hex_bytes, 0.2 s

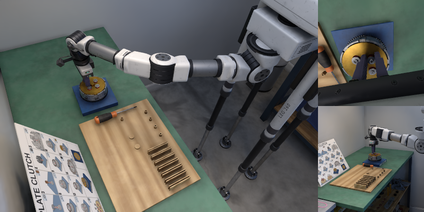R -275 829 785, 0 100 0, -53 0 85, 19. Base. Camera 933, 5 78 62, 100 -7 0

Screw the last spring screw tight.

7FE8137FF7F5807BD0FFF800800800
